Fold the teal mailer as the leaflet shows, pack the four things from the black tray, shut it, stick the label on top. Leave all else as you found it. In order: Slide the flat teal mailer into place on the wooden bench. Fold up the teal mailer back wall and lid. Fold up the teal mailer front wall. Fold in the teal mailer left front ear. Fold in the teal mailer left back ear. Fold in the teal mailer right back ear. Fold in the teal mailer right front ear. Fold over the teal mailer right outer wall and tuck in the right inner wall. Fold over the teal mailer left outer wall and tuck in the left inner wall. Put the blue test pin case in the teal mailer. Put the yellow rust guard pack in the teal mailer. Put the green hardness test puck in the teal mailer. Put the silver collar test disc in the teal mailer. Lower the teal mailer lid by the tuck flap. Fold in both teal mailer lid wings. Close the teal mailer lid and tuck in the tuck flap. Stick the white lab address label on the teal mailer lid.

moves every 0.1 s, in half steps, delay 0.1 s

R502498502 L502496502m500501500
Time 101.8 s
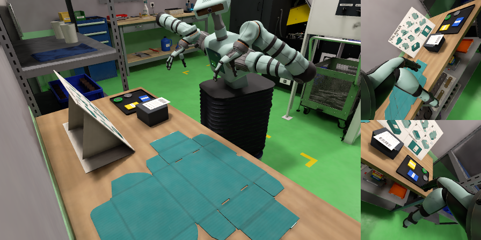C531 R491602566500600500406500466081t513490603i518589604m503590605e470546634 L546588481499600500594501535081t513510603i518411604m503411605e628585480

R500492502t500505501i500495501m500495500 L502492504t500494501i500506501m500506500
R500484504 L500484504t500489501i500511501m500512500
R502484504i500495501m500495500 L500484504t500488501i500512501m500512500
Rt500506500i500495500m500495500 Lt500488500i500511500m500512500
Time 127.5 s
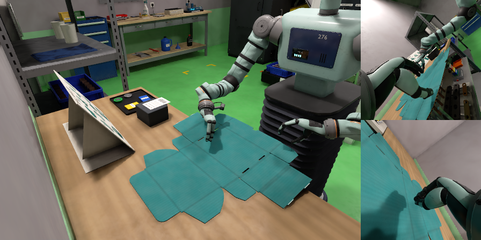C531 R526628426486586452507452413000t511537603i518541605m503542605e565616528 L592620411446581521576558472045t513490604i518432605m504432605e702614410

R553512551472516525500 L456520396495490484500
R529522529483510514500 L450526396495490484500
R513530513t502501500i500497499m500498499 L448528394495490484500e433488448
R505532506i500498499 L448526396495490484500e427486455
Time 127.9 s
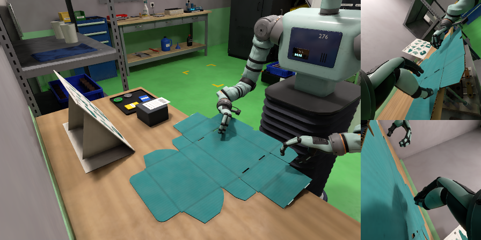C531 R538629437464569437507435424000t511537603i518541605m503542605e588622543 L584624388455588515584548475045t513490604i518432605m504432605e691610394

R502532504t502500499 L448526398495490484500e425480455
R502530504i500498499 L448526398493488485500e422476457
R502518504 L449526400493488485500e416472464
R500504502t501500500m500499499 L453524406493490485500e417470470
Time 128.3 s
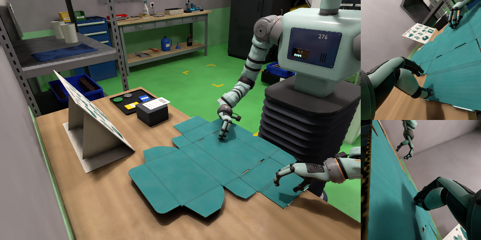C531 R538637438464568437507434425000t511536603i518542605m503542605e587622546 L573631364465593510591537480045t513490604i518432605m504432605e675606384

Rt502503500i499495499m500497499 L471514444495494490500
Ri499495498 L491504485
Rt502502500m501495499
Ri499495498
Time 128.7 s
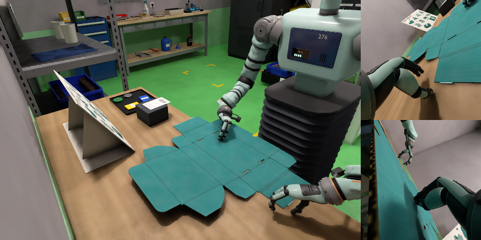C531 R538638438464568437507434425000t511539602i518542605m503542606e587622546 L566634351471596506594530483045t513490604i518432605m504432605e663601380

hold
Rt503503500
L498500502
hold
Ri500496498
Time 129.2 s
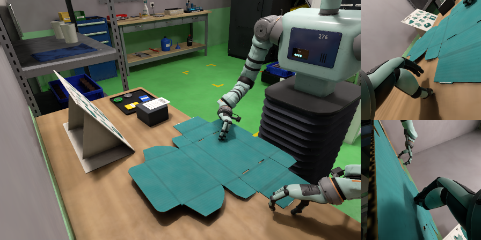C531 R538637438464568437507434425000t510538603i518540605m504542607e586622546 L566634351471596505594529483045t513490604i518432605m504432605e663602380

hold
Rt503503499i499495498
Rm500495497
Lt504498501i500497500
Lt524487499i501484498m500491501
Lt541467489i503466491m500471500
Lt541449474i504460484m500453490
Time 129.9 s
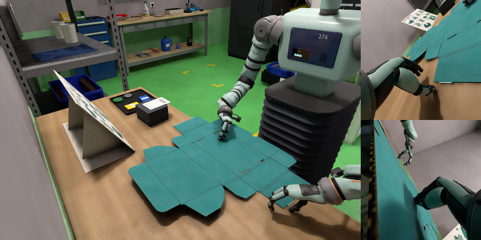C531 R538637438464568437507434425000t510538603i517540605m503542606e586622546 L566635351471596505594529483046t527483605i518422605m504426606e663602380

Lt518441463i504466480m500453481
Lt492451467m500469481
Lt485471479i501491491
Rt503503499i500496498 Lt490489492i500495495m500494494
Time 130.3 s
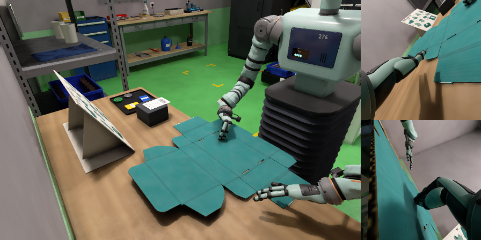C531 R538638438464568437507434425000t510538603i517540605m503542606e586622546 L566635351471596505594529483029t555420567i522383585m503375589e663602380

Rt502503499m500495498 Lt495496498
R500502500 L480508496498500500500t497498499
R500506500t503503499 L442526483494500501500t498499500
R500508500m501495498 L420538479490502503500
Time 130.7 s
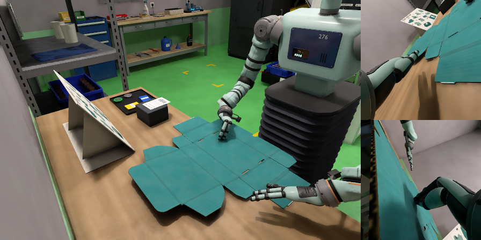C531 R538638438463568437507434425000t510538603i518539604m502542606e586622546 L563637350471596504594529482025t547413562i522379581m503371585e661601380

R500510500 L422540485488502505500
R500512500 L437536492486502505500
L454530500487502507500
L459522512491502507500
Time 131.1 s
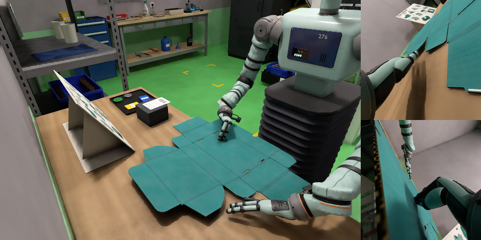C531 R538638438463568436507434425000t510539602i518540605m502542607e586621547 L547645347468595498592531478025t547413563i522379581m503371585e640597383

L457510518494500505500
L456500524498500504500
L457496532499500508500
L462490542503500510500m501500500
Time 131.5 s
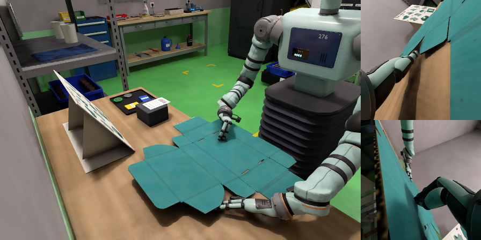C531 R538638438463568436507434425000t510539602i518540605m502542607e586621547 L538648351463593495591535476025t547413563i522379581m503371586e630593386

L466482547509500509500
L473470551517502508500
L481458552527504506500i500502502
L491454549532506499500
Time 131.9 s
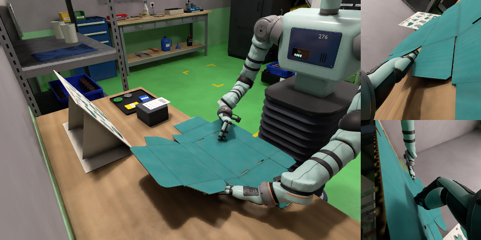C531 R538638438463568436507434425000t510539602i518540605m502542607e586621547 L531643362457590505588543480025t546413563i522380582m504371586e628595390

L500454542532510495500i501501501
L505454536531512493500t502500499i501498498
L509456533531514491500i500498498
L513458531531514489500t504500498
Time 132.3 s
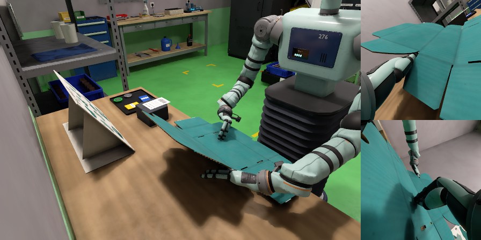C531 R538637438463567436507433426000t509540602i518541605m502543607e586621547 L531634371462588530588544484024t544412564i523380582m504371586e629595389

L515458529531514487500t505501498i500499498
L519458526531514487500
L526460522529514485500t504501499
L530458519529514483500i500499499
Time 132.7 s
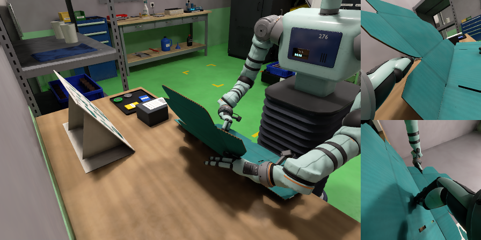C531 R539636438463567436507433426000t509541602i518540605m502544607e586621547 L536625378474580554591539484024t546412562i522380582m504371586e628593387

L530458517529514483500
L538462521525518486500
L555468529517524488500t502501500i500498498
L570482536509524493500
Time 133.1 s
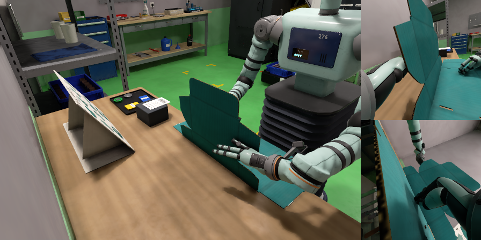C531 R538638438464568436507434425000t510540602i518540605m502542607e586621547 L545617384491570571593532480025t548413562i522379581m504371586e630591385

L576502543502520496500t501500500
L575528545495516494500
L566552542489510493500t499500501
L547566528481506494500
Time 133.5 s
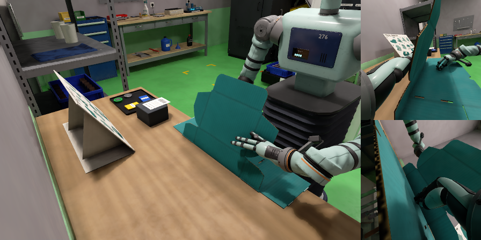C531 R538638438464568436507434425000t510540602i518540605m502542607e586621547 L561620393504571570590527467025t549413561i522379581m504371586e643600384

L525566512474506498500
L512556503470508503500
L508542501471510507500
L508530501471510507500t500501501
